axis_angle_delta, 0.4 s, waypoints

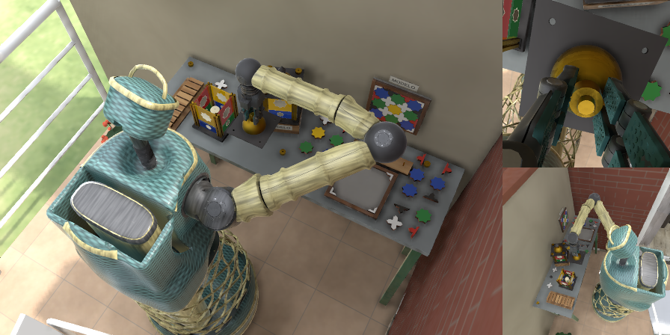R 456 -110 242, 0 0 -100, -1 -100 0, 28. Base. Camera -401 -694 1678, 40 29 -87, 49 -87 -6

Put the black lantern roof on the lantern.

position: 1.2 5.9 6.4; rotation: -0.24 -0.96 0.14 0.2; gripper: 1.7
